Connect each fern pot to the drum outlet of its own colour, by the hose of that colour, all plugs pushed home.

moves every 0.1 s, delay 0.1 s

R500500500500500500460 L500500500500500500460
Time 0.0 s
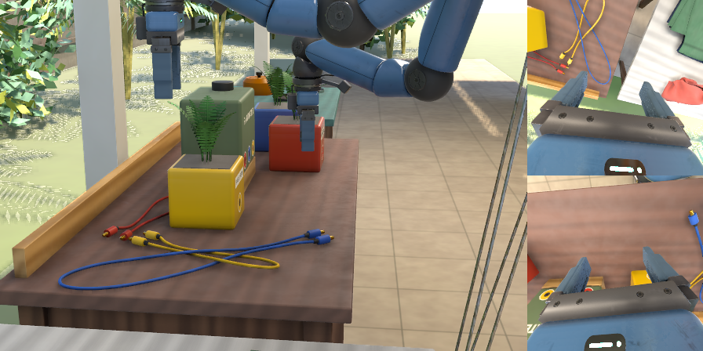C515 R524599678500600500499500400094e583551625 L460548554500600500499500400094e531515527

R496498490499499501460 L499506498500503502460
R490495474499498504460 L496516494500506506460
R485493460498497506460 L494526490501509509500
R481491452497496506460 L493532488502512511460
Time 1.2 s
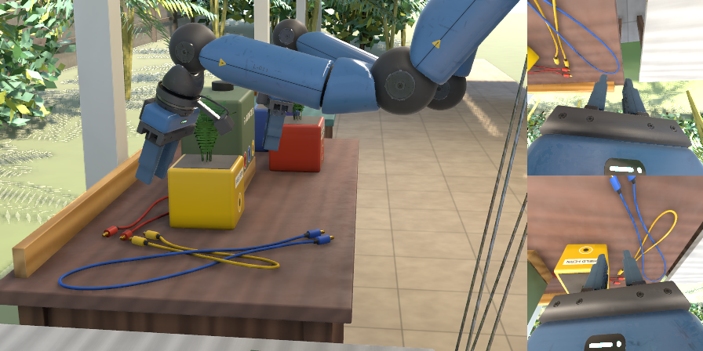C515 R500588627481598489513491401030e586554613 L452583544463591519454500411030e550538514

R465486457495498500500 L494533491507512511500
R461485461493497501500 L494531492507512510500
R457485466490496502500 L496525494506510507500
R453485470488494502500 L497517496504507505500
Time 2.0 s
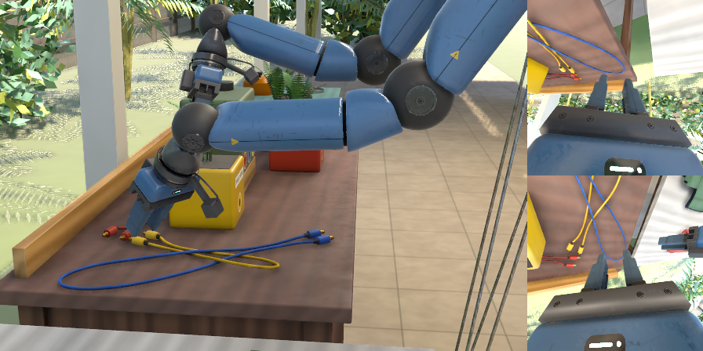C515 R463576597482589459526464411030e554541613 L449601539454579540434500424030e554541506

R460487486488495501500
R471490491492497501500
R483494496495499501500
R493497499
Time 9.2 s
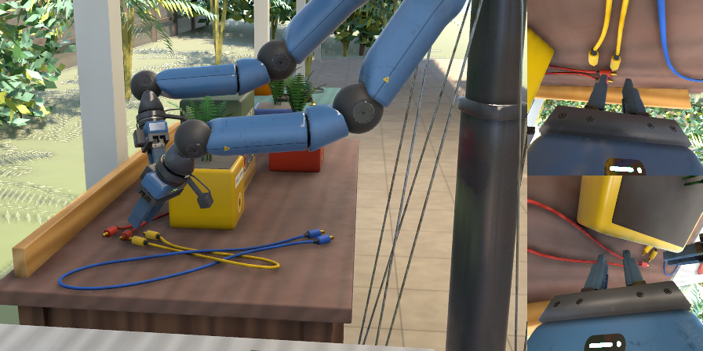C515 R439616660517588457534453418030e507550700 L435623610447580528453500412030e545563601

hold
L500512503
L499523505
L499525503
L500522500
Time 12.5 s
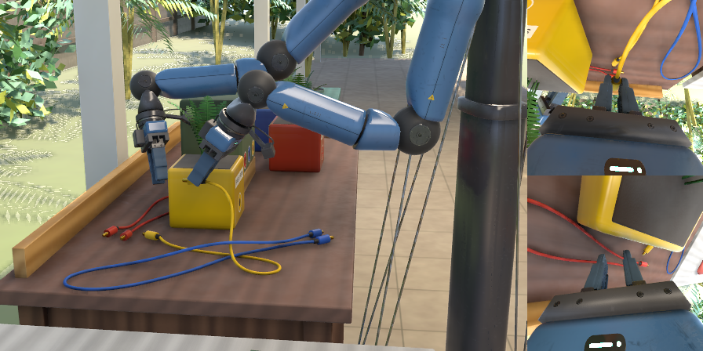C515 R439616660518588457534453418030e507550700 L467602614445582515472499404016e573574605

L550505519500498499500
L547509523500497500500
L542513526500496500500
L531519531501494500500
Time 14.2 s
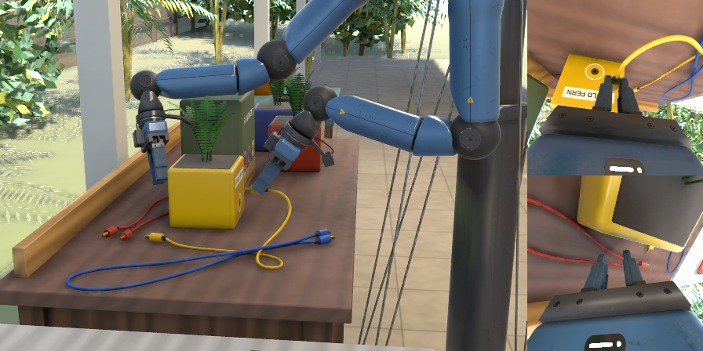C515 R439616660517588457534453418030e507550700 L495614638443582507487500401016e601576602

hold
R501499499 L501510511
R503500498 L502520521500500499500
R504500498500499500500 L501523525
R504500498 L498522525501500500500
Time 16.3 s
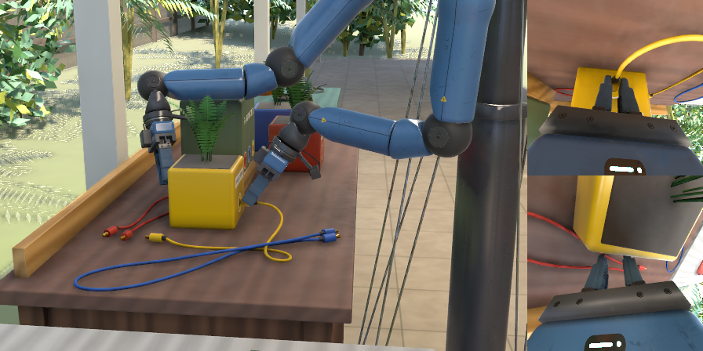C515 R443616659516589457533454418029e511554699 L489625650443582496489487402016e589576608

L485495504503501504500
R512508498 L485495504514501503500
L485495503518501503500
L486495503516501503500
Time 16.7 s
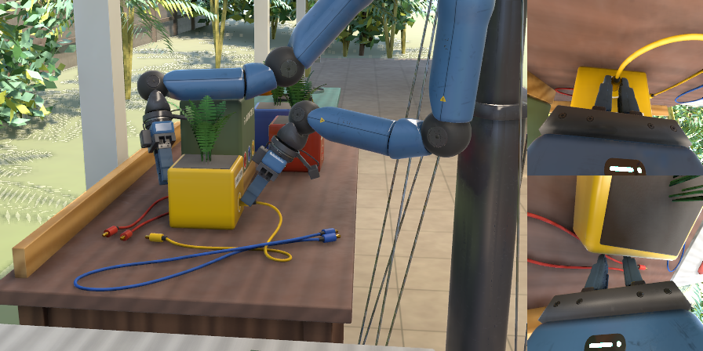C515 R443616659517589457532454417029e511554699 L489625651444583502488494401016e589576608

L486495503508500504500
L487495503499499505500
hold
L487495503500500505500
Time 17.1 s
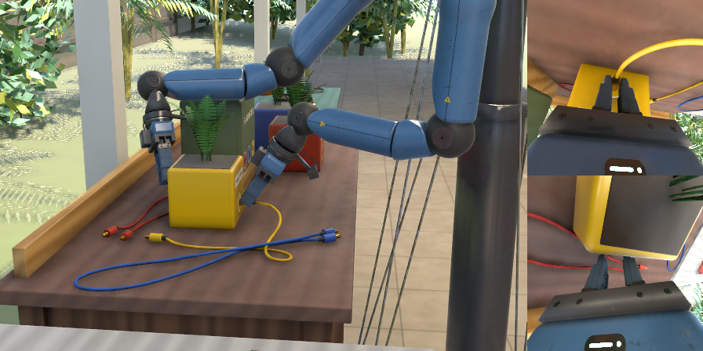C515 R443616659517589457531454417029e511554699 L488625651444583507488501401016e590576607

R512508498500496497500
hold
hold
R507504498500498498500 L495497501500500502500
R501501499500500500500 L501500500500500499500
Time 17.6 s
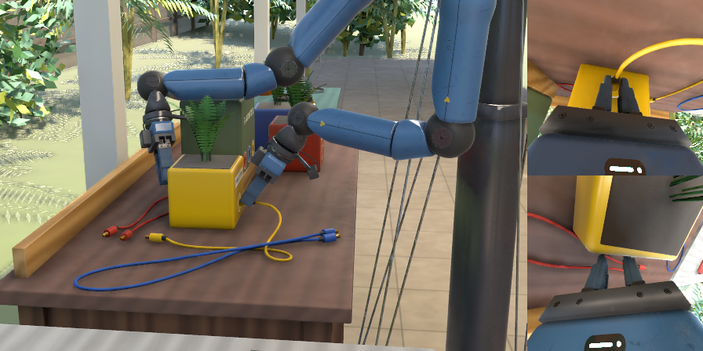C515 R443616659517588456532453417029e511554699 L488625651444583507488500401016e590576607

R495500500 L502500500
R490499501
R492498501
hold
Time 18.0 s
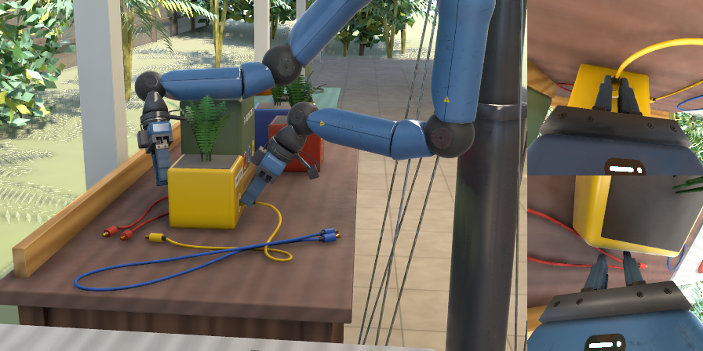C515 R441616659516588456532453417030e509553699 L488625651444583507488500401016e590576607

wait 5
R501500500
hold
R501499500
hold
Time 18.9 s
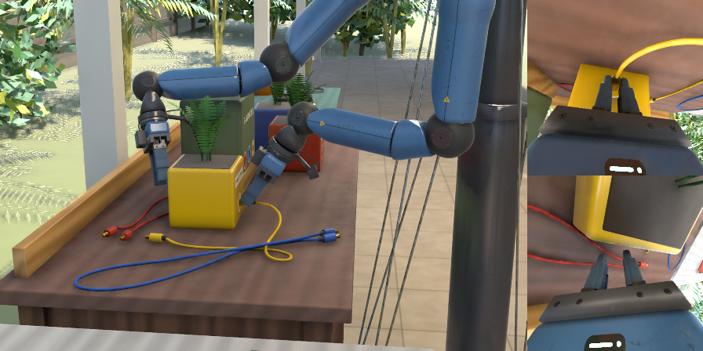C515 R440616659517588456532453417030e508552699 L488625651444583507488500401016e590576607

L502501500500500499514
hold
hold
hold
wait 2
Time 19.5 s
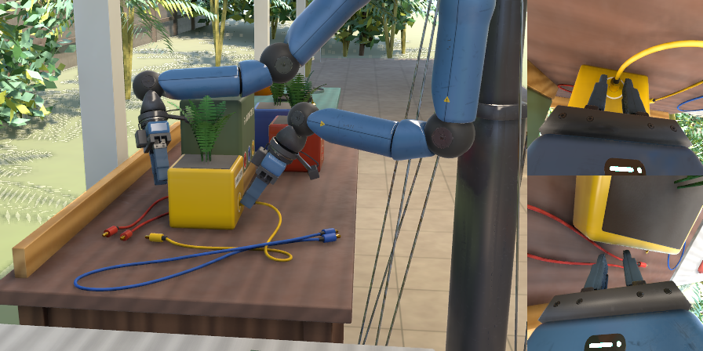C515 R441616659517588456532453417030e508552699 L489625651445583507488501401030e591576607

hold
hold
R493488507499501503500 L507486498
R485476514498502507500 L515472497500501499500
R477472518498503511500 L522463497
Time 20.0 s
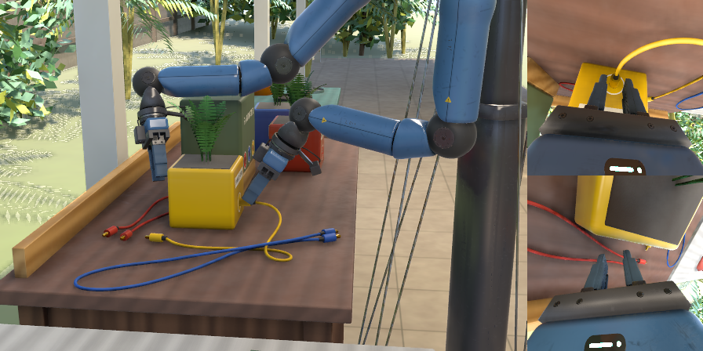C515 R438612661513588455532454418030e509552700 L491621650445583507488501401030e591576606

R471474520497504514500 L525461495500502498500
R466477517498506515500 L525472488500504496500
R464480512501508515500 L524488481501507494500
R465484506502507515500 L520509475501509492500
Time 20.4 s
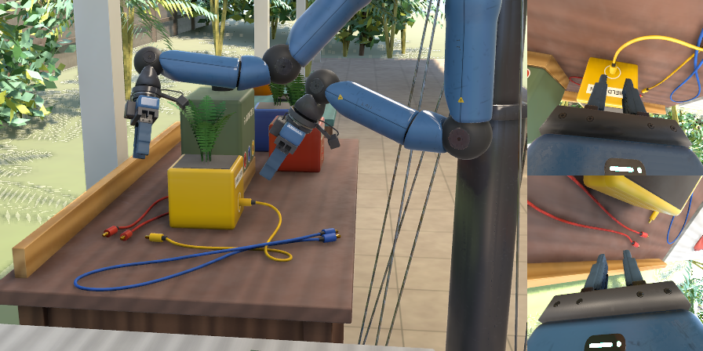C515 R425601668492588453535458416030e509553704 L501608647449586510483502402030e598576603

R469488503502505514500 L516523472500509491500
R477492501502504511500 L513519477500507492500
R485493501502502508500 L512508485500505495500
R493496501 L508502492500503498500
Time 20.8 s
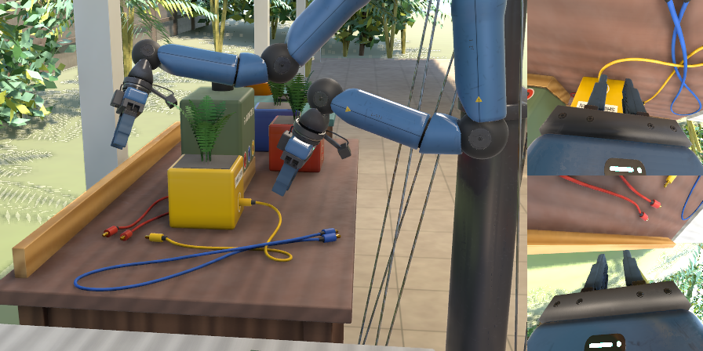C515 R413597669472586457536467413030e508553704 L508614636461591517471506404030e605576601

hold
R500500500
hold
R500499500
R500495500e501496500 L500495500e498495500
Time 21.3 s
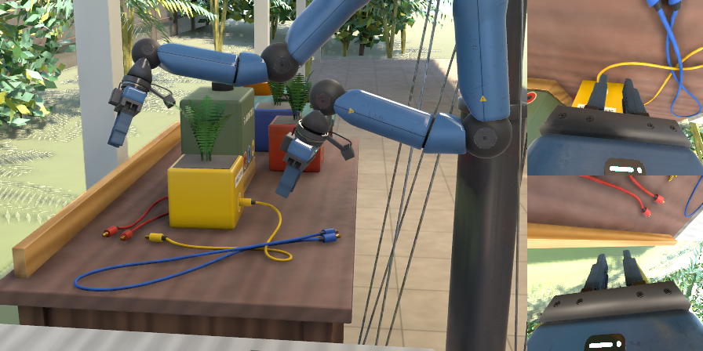C515 R412596670470585457537469412030e508552704 L510615635463591518470506405030e607575601

R501487500e501488500 L500486500e499487500
R501479500e501481500 L500479500e498481500
R501474500e500479500 L500475500e498479501
R500474500e500480500 L500475500e498480501
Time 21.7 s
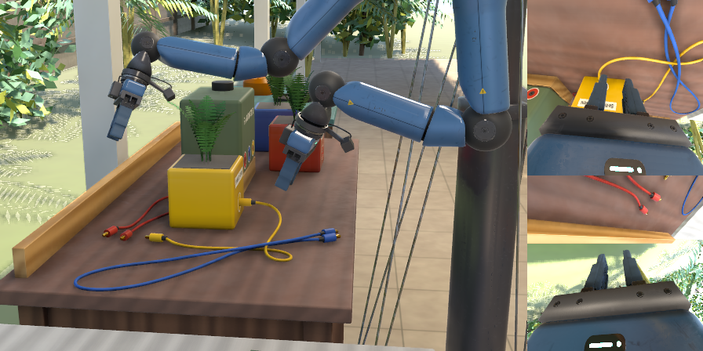C515 R412591670470585457537469412030e508548704 L509609635463591517470506405030e607571601

R500479500e500481500 L500479500e499481500
R500483500e501481500 L500482500e500481500
R500488500e501481500 L500488500e501480500
hold
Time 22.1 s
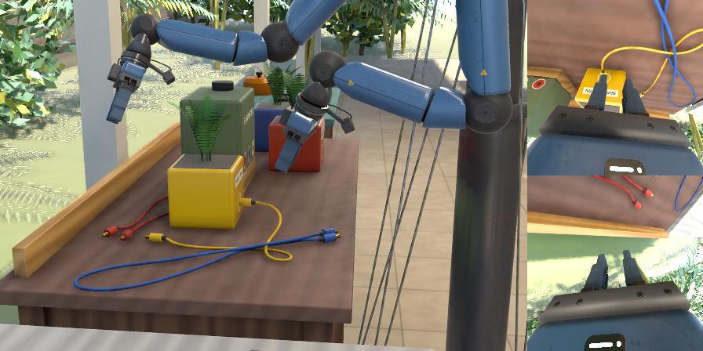C515 R412581670470585457537469412030e508539704 L509599635462591517470506405030e606562601

L501500500
hold
hold
hold
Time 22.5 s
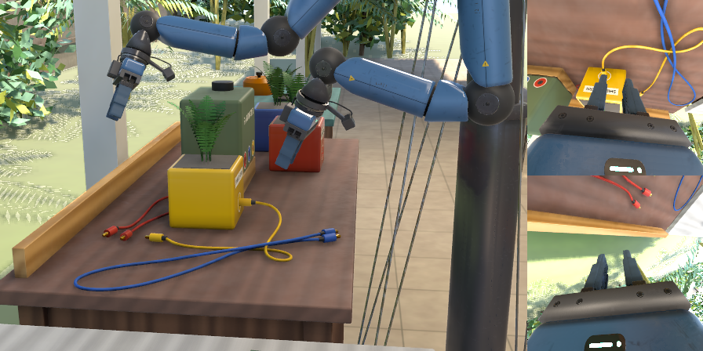C515 R412580670470585457537469412030e508536704 L510599635463591517470506405030e607559601

B499501497
B496503486
B492505469
B487507453
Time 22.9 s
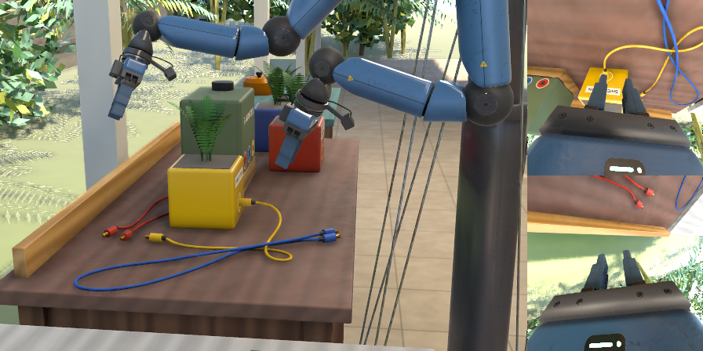C515 R413580675469586458534469411030e510536705 L510599637463591519467506406030e606559601

B484509442
B483510437
B483510438
B485509446
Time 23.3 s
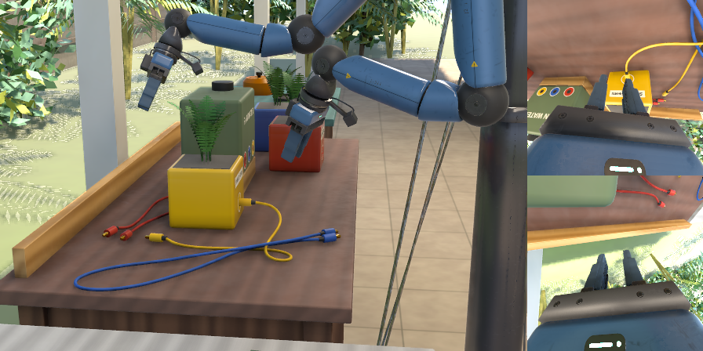C515 R426580705462585464518469407030e525536717 L515598651467591525451506413030e603559598

L499500499 B489507459
B494504475
hold
hold
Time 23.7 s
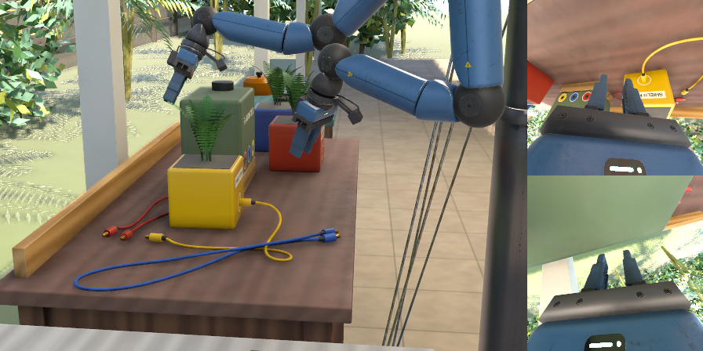C515 R437579722458585468508469405030e539536724 L519598658470591528442506419030e600559596

hold
hold
hold
hold
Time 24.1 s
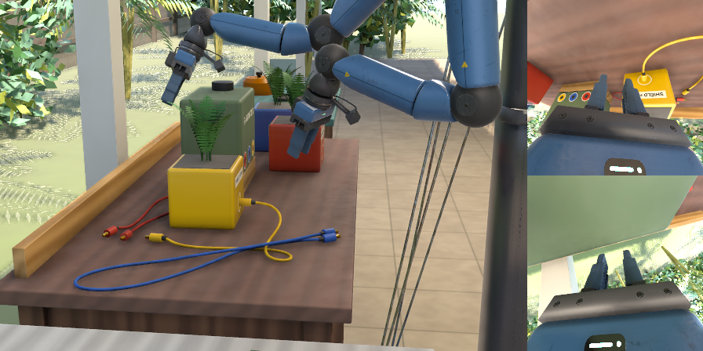C515 R436580722459585468508469405030e538536725 L518599659470591528442506419030e600559596

hold
hold
hold
R505489509501502503500 L503506491500503496500
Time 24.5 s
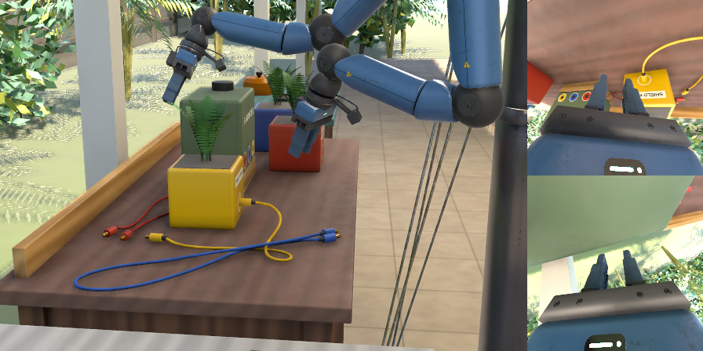C515 R436580722459585468508469405030e538536724 L518598658470591528442506419030e600559596

R512477517502504507500 L507512480499507492500
R514475520503505509500 L510516472499509490500
R511481517503504508500 L512518469499511489500
R503497508502503506500 L512519467498512488500
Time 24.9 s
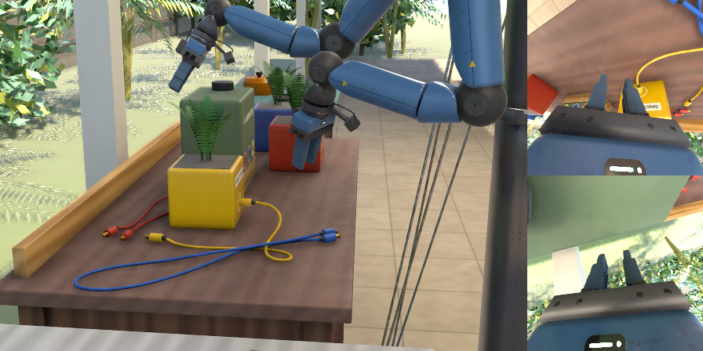C515 R440571729448582474505473404030e545542725 L521604649484594530434513426030e602559598

R495511500 L511520467497512488500
R494511498 L510520467497512488500
L509519467497512489500
L510519467496512489500
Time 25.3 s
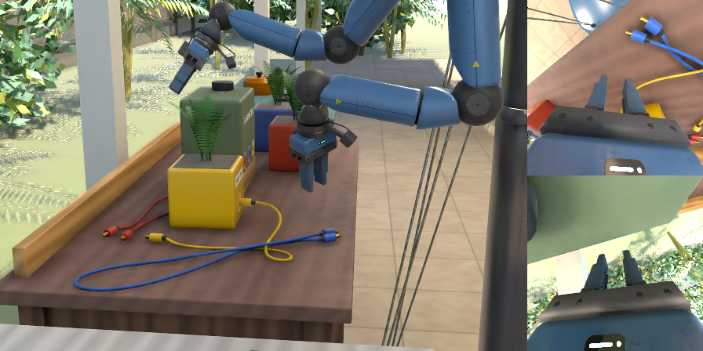C515 R439574729445580476505474404030e548544725 L526613635507596528425523438030e601559602

L511518467495512489500
L510516469495512490500
L509514472496511492500
L506511479496508494500
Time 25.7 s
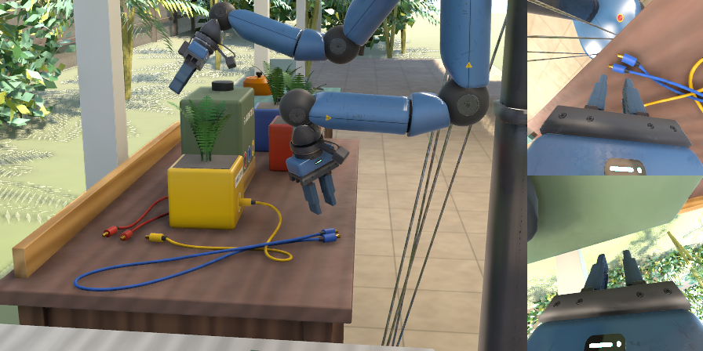C515 R440573729445580476505474404030e548544725 L531621621526595520419532451030e596560604

L504507486498509496500
L502503493505524501500
L501501498513541506500
L500500500517549508500
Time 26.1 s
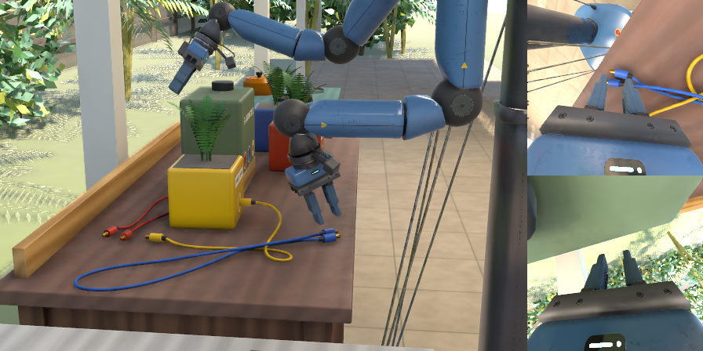C515 R439574729445580476505474404030e548544725 L532623616533593515409535477030e593560605

L500500500518551508500
L500500500517550508500
L500500500517550508500
L500499500518551508500
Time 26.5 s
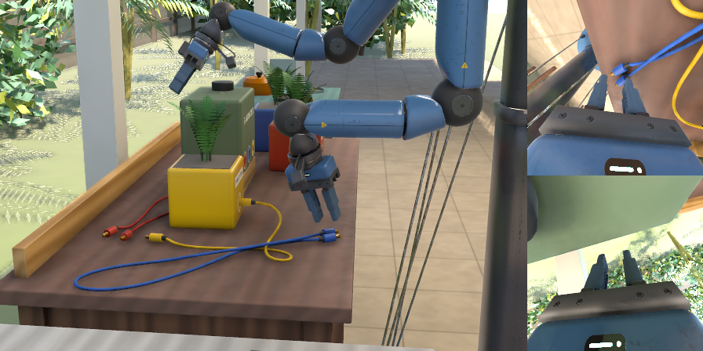C515 R439573729445580476505474404030e548544725 L532623616532593514418520554030e593560605

L500499500517547507500
L500500500510529505500
hold
hold
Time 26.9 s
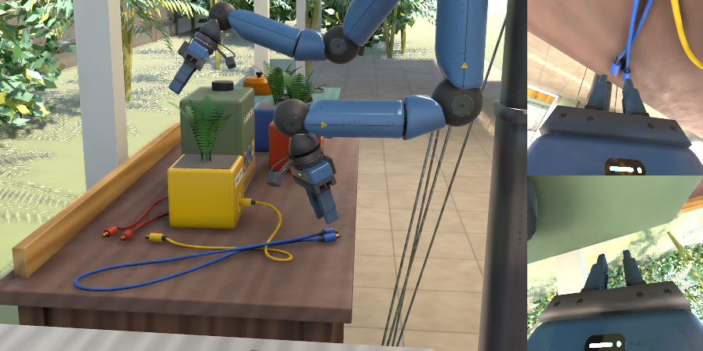C515 R439574729445580476505474404030e548544725 L532623616532594514459500591030e593560605

L501499500500500500500
hold
L500500500
hold
hold
R500500500
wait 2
L507501502500501500493
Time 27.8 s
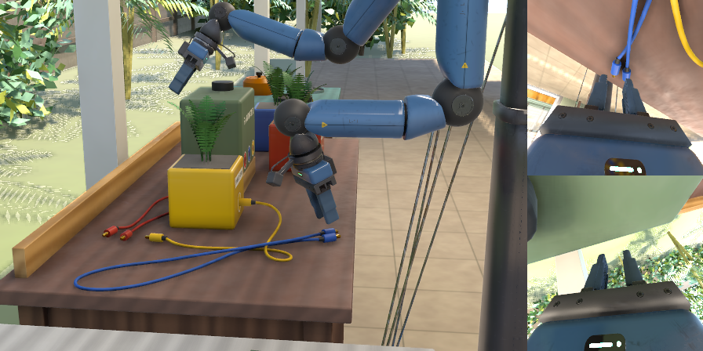C515 R439574729445580476505474404030e548544725 L532623616532594514459500591030e593560605

L515504504
R500499501 L520507506
L522511506
L519514506
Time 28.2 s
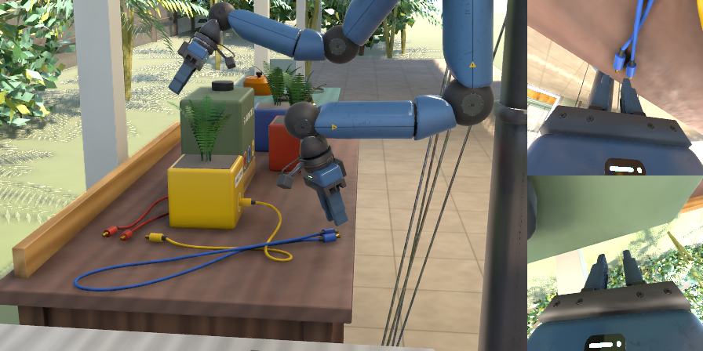C515 R439574730445580476505474404030e547543725 L539626618532594514460500591023e598560604

L515516505
L508515502
L502513500
L494507499
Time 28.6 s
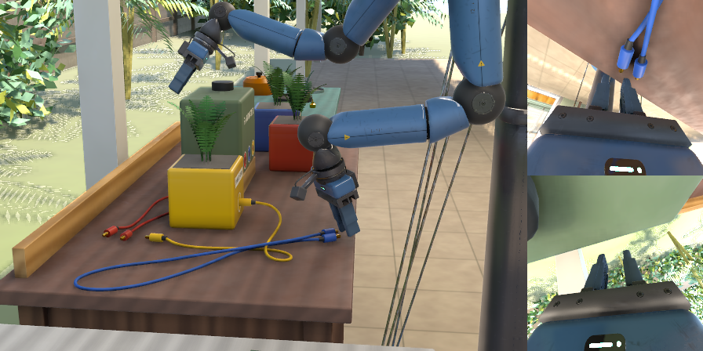C515 R439573730445580476505474404030e547543725 L544632619532594514460500591023e603559603

L490503498
L487501497
L487500498
L486500496
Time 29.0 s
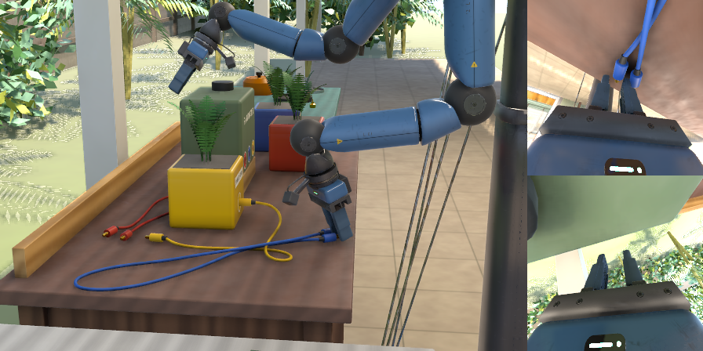C515 R439574730445580476505474404030e547543725 L540634618532594514460500592023e599560604

L485500494
L485500494
L488501494
L493501496
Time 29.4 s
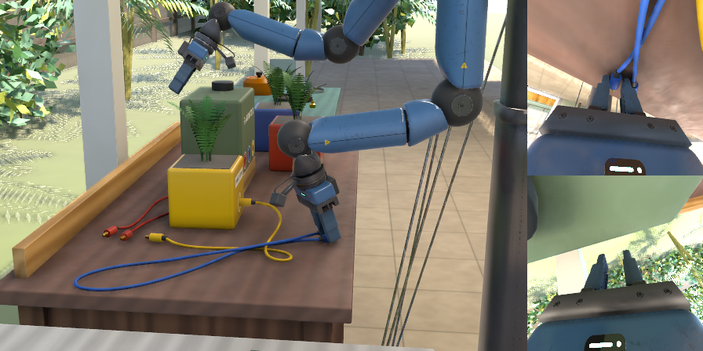C515 R439574730445580476505474404030e547543725 L533634616532594514460500591023e593560605

hold
hold
hold
hold
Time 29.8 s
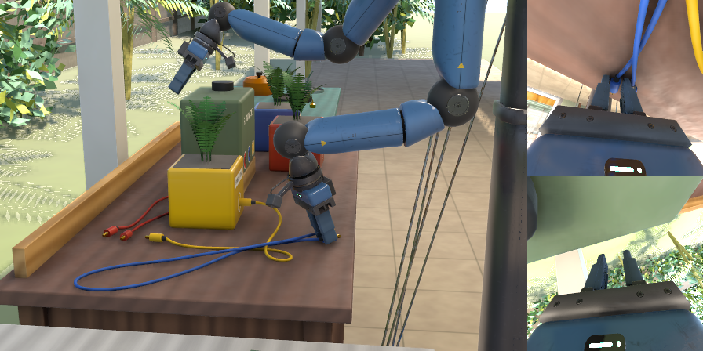C515 R439574730445580476505474404030e547543725 L532635615532594514460500591023e591560605

hold
L500499501
hold
hold
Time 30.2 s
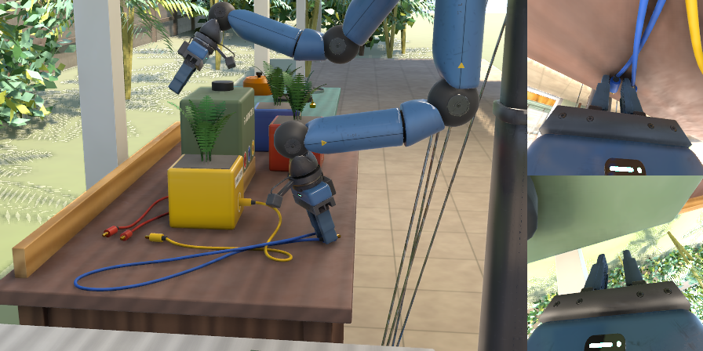C515 R439574730445580476505474404030e547543725 L532634616532594514460500591023e591560605

hold
L501500500500500500477
hold
L500500500
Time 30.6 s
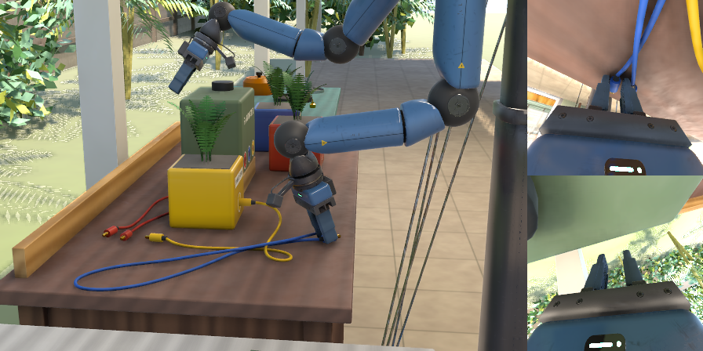C515 R439574730445580476505474404030e547543725 L533634616532594514460500591023e591560605

hold
hold
hold
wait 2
L499492502499494500500
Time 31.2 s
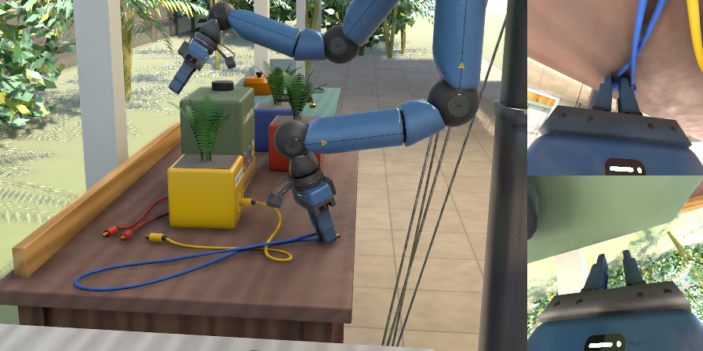C515 R439574730445580476505474404030e547543725 L532634616532594514460500591016e591560605

L499484504498488500500
L498481509498484499500
L496482515498482498500
L493485522498482497500
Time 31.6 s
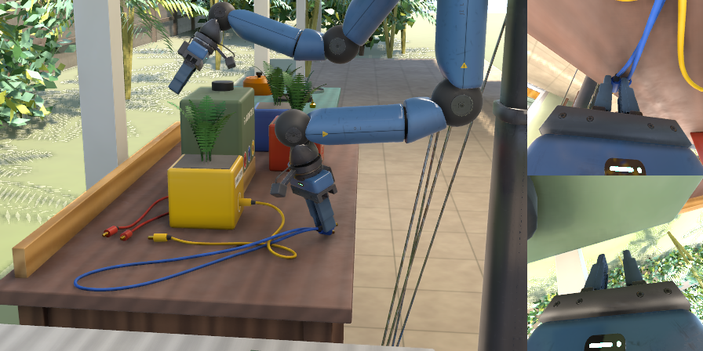C515 R439574730445580476505474404030e547543725 L531628619530594517443503582016e593560605

R500500500 L491490529498482497500
L488497540498482497500
L485502548497483497500
L486504551498483497500
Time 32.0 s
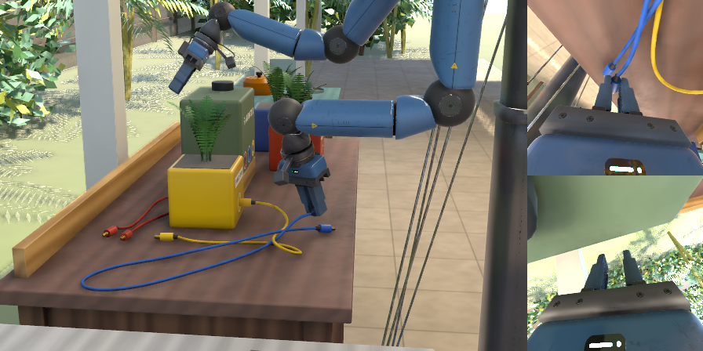C515 R439574730445580476505474404030e547543725 L527625633529593522423509564016e589560605

L488504551499482497500
L491502546499481497500
L494500540499481497500
L496499535500481498500
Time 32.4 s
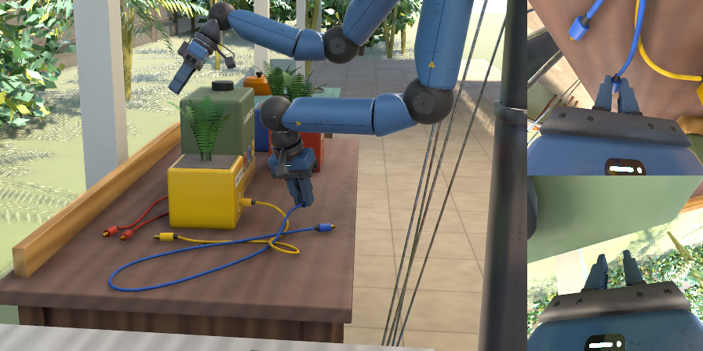C515 R439574730445580476505474404030e547543725 L522626654527593526410515540016e580560608

L497499531500481498500
L498497529500481498500
L499497528500481498500
L500497526500480498500
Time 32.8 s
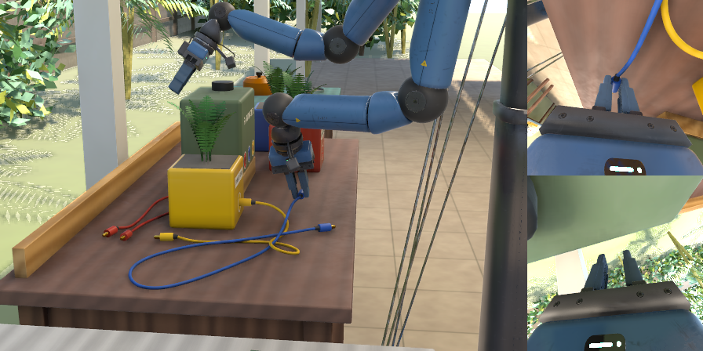C515 R439574730445580476505474404030e547543725 L521626668521592533402518513016e577560611

L499496525500480498500
L498496524501481498500
L497495524501481498500
L496494523501481498500
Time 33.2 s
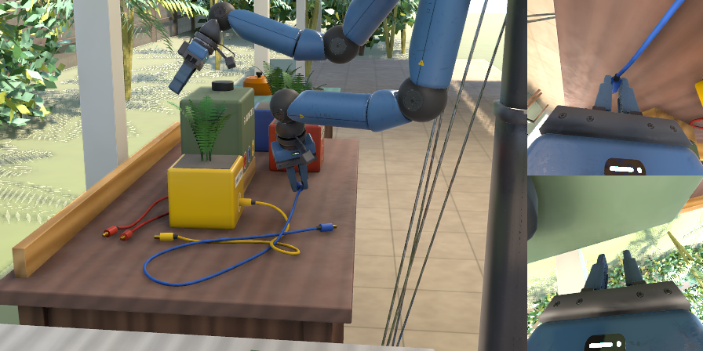C515 R439574730445580476505474404030e547543725 L520624679513591538404521484016e577559612

L494493523501481498500
L492493522501481497500
L490492521501481497500
L487490519502481498500
